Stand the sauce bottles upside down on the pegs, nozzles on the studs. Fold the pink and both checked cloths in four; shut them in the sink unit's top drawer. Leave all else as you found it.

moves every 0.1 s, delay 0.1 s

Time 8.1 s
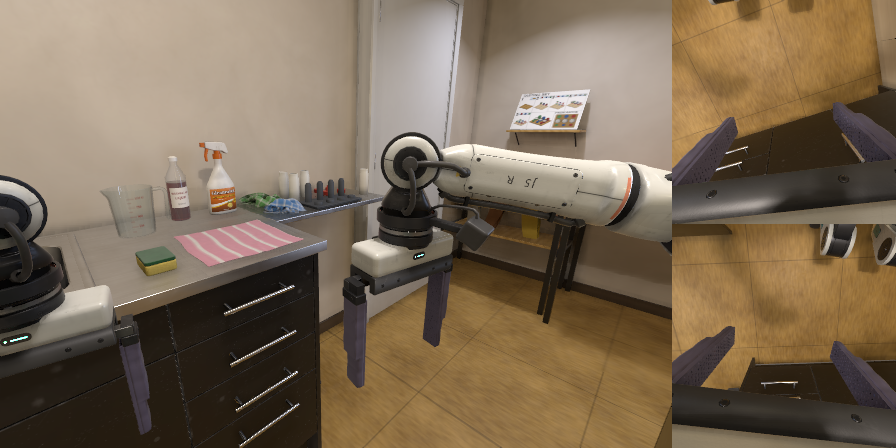C517 R520576335500600500416500446128e591521314 L429583307500600500416500446128e398533241 E467517

hold
E510501
E535505
E568510
E598515
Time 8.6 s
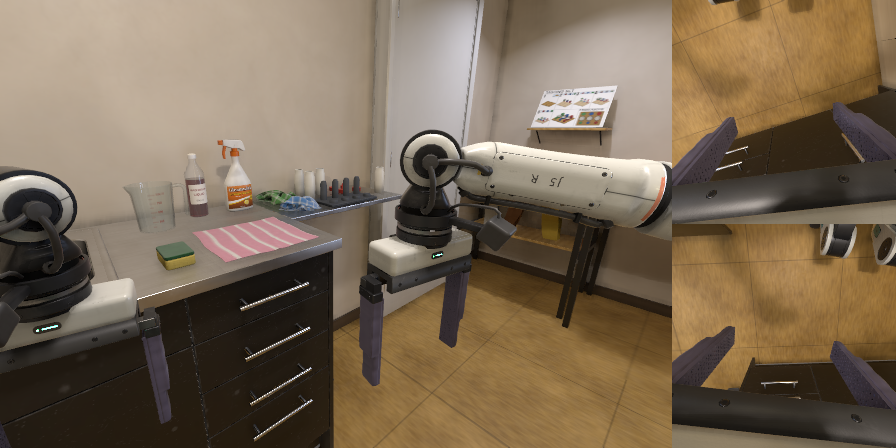C518 R534575332500600500410500457128e602521302 L440583315500600500410500457128e401533254 E474518

E616517
E615517
E596514
E563509
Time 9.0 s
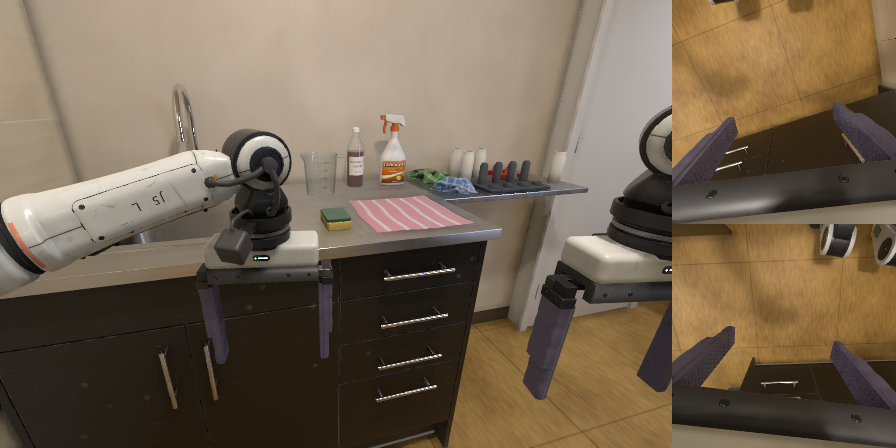C522 R581573303500600500400500504128e626519245 L489581333500600500400500504128e426531296 E502522

hold
hold
hold
hold
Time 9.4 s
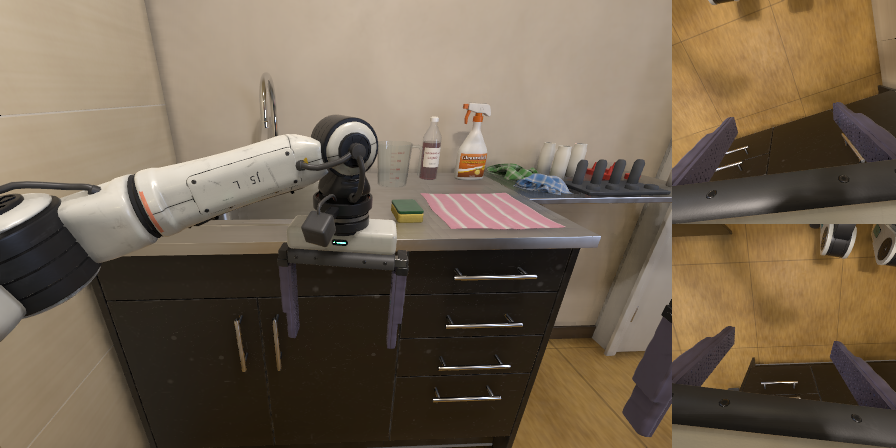C523 R589573294500600500401500515128e628519231 L502580333500600500401500515128e435531304 E509523

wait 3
E489499
E466499
E435498
E404497
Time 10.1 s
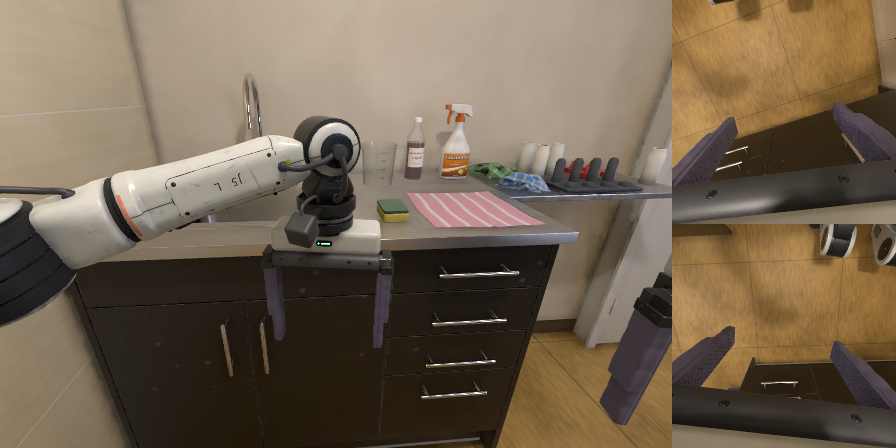C523 R576573308500600500400500498128e625519253 L483581332500600500400500498128e422531292 E499523

E378496
E358495
E348494
E347494
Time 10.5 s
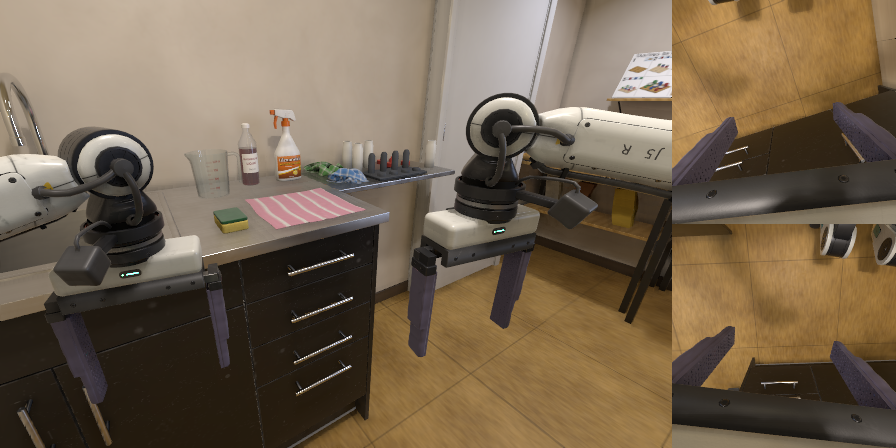C522 R523574335500600500415500448128e593519312 L430581309500600500415500448128e398531243 E468522

E356495
E375496
E402497
E435498
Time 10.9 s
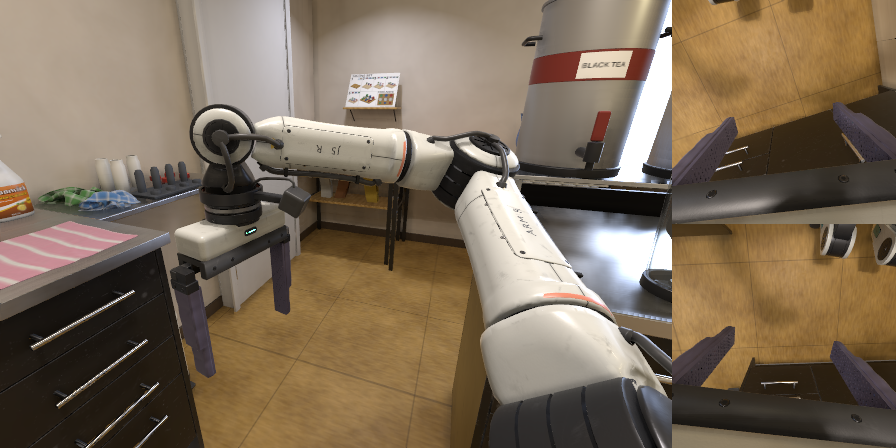C521 R458574329500600500457500410128e529520349 L395582257500600500457500410128e404532185 E435520

hold
hold
hold
hold
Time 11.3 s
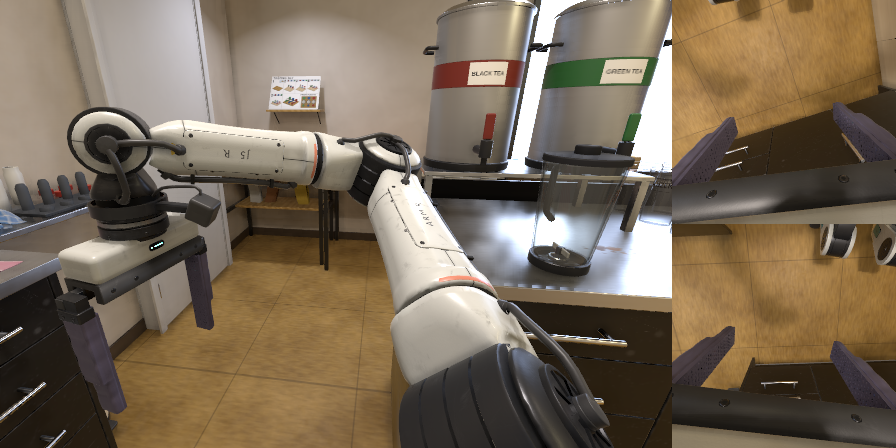C520 R446574324500600500468500405128e514520352 L392582245500600500468500405128e409532174 E428520

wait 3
R500499500 L500499500
R500495500e500495500 L500495500e500495500
R500489500e500488500 L500489500e500489500
R500483500e500483500 L500483500e500483500
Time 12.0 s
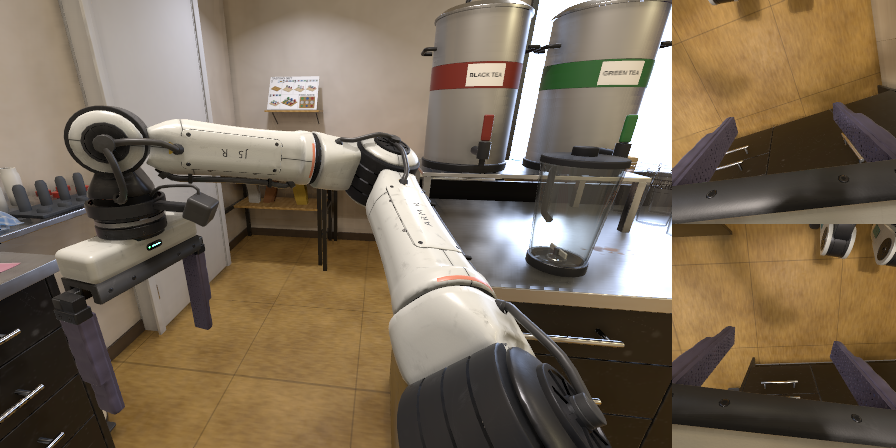C520 R446574324500600500468500405128e514520351 L392581244500600500468500405128e409532174 E428520

R500479500e500480500 L500479500e500480500
R500475500e499478500 L500475500e500477501
R500474500e500477499 L500475500e501476501
R500479500e500480500 L500479500e500479500
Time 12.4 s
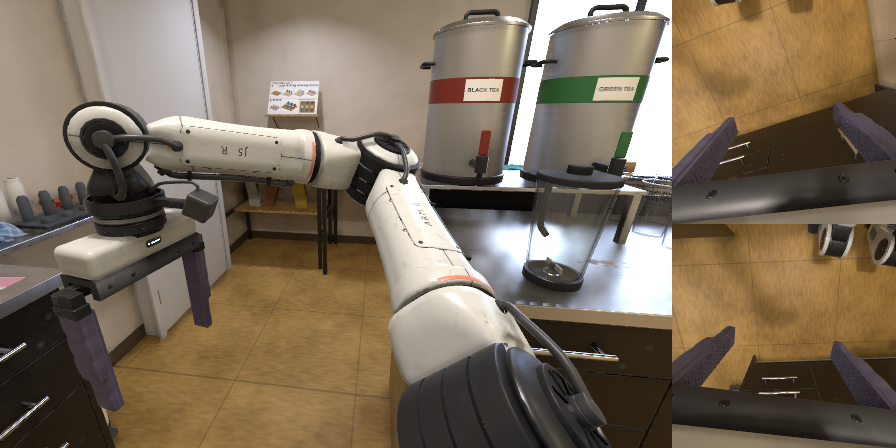C520 R446572324500600500468500405128e514519351 L392580244500600500468500405128e409531174 E428520

R500480500e500480500 L500480500e500480500
R500479500e500479500 L500479500e500480500
R500480500e500480500 L500480500e500480500
R500481500e500480500 L500481500e500480500
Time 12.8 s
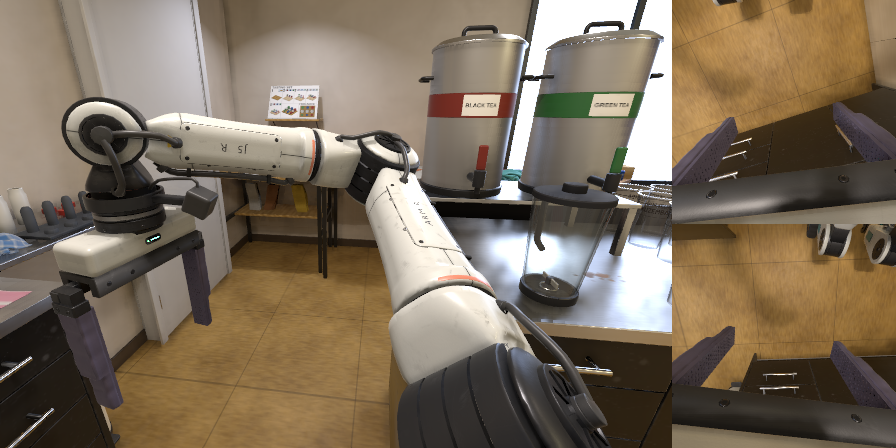C520 R446572324500600500468500405128e514519351 L392580245500600500468500405128e409531174 E428520

R500480500e500480500 L500480500e500480500
R500481500e500480500 L500481500e500481500
R500481500e500481500 L500481500e500481500
R500482500e500481500 L500482500e500481500
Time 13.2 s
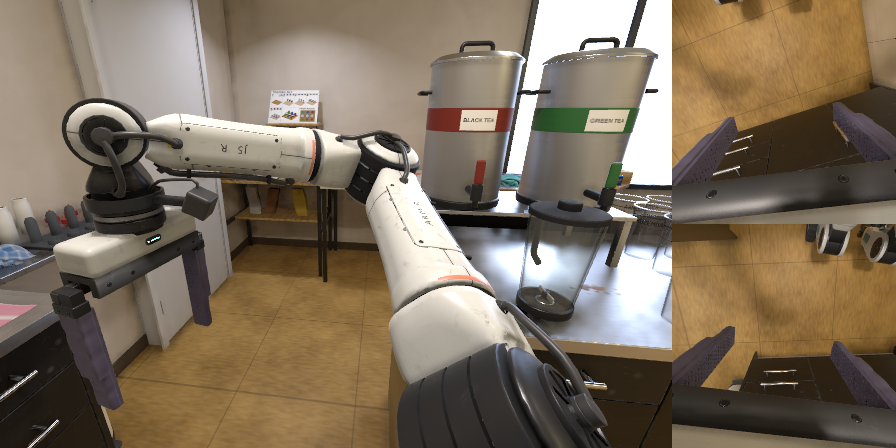C520 R446572324500600500468500405128e514519351 L392580244500600500468500405128e409531174 E428520

R500481500e500481500 L500480500e500480500
R500481500e500481500 L501481500e500481500
R500481500e500481500 L500481500e500481500
R500481500e500481500 L500481500e500481500
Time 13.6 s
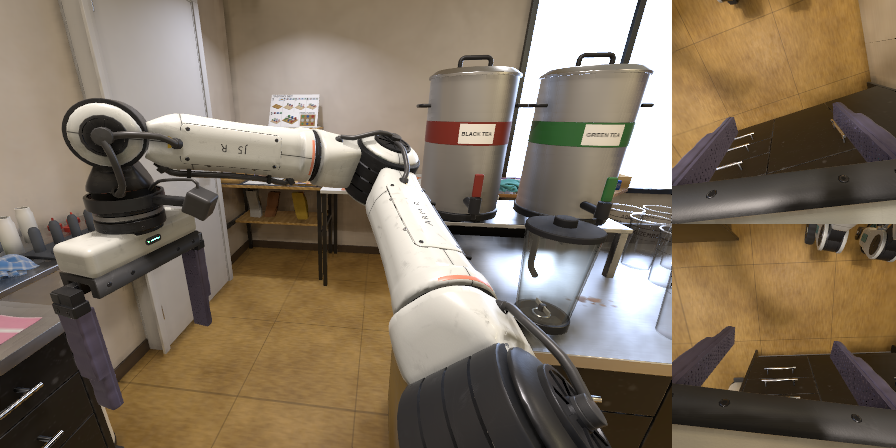C520 R446573324500600500468500405128e514519351 L392580244500600500468500405128e409531174 E428520

R500481500e500481500 L500481500e500481500
R500483500e500482500 L500483500e500482500
R500487500e500483501 L500487500e499485499
R500492500e500488501 L500493500e499490499
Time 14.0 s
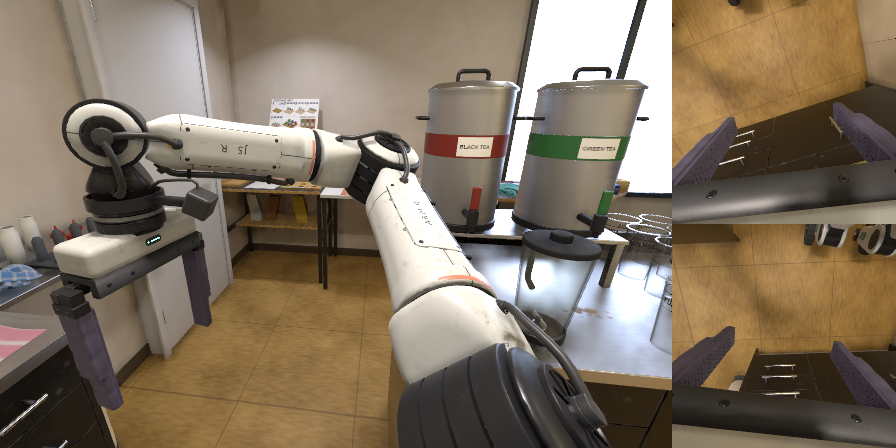C520 R446574324500600500468500405128e514520351 L392581244500600500468500405128e409531174 E428520

hold
hold
hold
hold
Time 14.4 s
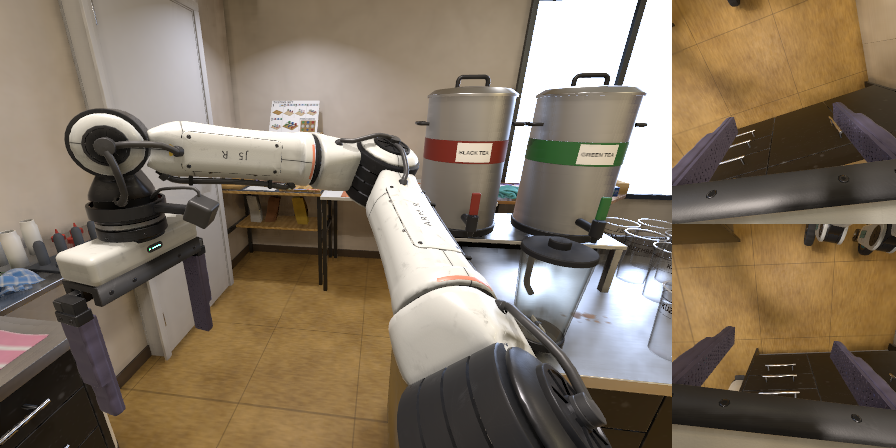C520 R446575324500600500468500405128e514520352 L392582244500600500468500405128e409532174 E428520

hold
hold
L501500502501500499500
L503502506503500498500
L506505510506500497500
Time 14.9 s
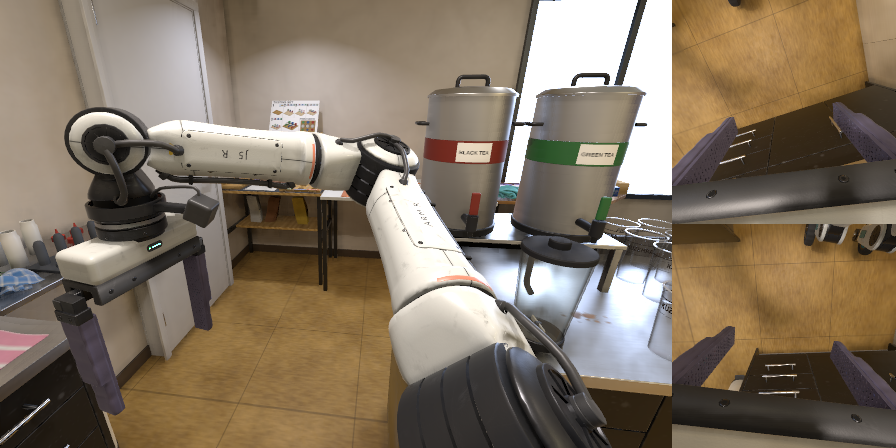C520 R446574324500600500468500405128e514520352 L392582245501600501468502405128e409533174 E428520

L508506514509500496500e498507493
L511506519512500494500e498506491
L514506523514499492500e498509489
L516504526516498491500e498513487
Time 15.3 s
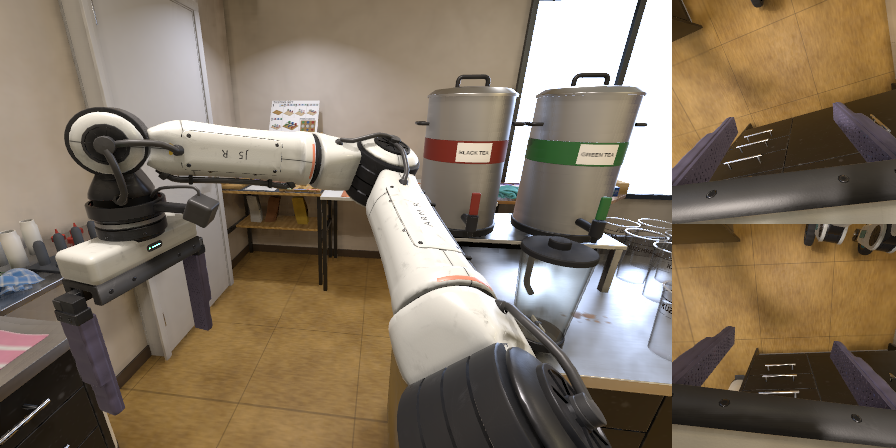C520 R446574324500600500468500405128e514520352 L397585254510598519470521407128e408536170 E428520

L518501529519497490500e498514485
L519496531521496488500e498517484
L519490532523495486500e499519482
L518484531524493485500e500518479
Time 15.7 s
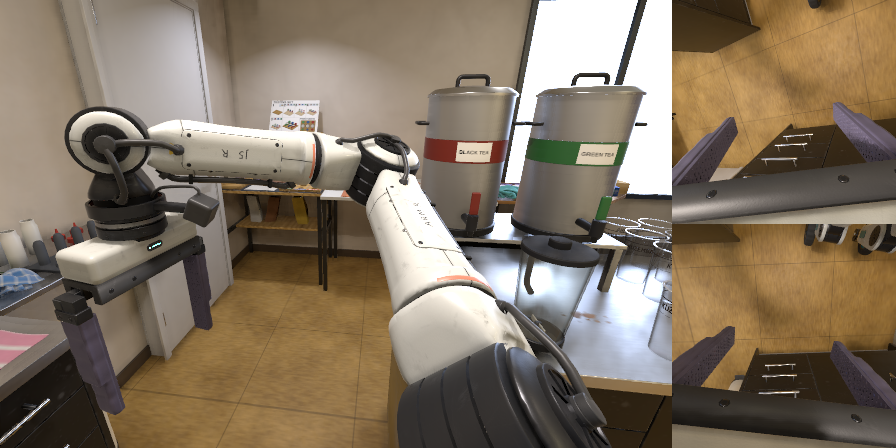C520 R446574324500600500468500405128e514520352 L404584266523587545480549415128e407543163 E428520

L516478529525491483500e501521478
L511470527526489482500e502523479
L504465522526486481500e504524476
L497461517526484479500e505521476
